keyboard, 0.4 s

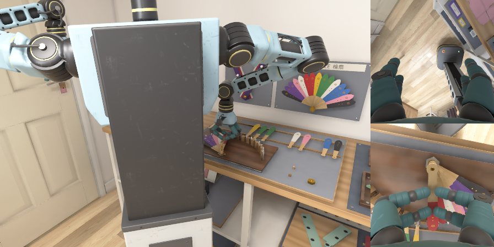R 150 470 897, 1 100 0, -89 1 45, 5, tips 19 -10 109, 19 11 109, -19 9 107, -19 -9 107. L -448 157 874, 0 100 0, 99 0 16, 112, tips 19 66 131, 19 -66 131, -19 -66 131, -19 66 131. Base. Camera 1322, -2 40 92, 100 5 0

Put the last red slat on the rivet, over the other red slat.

R> f14 j1 x5
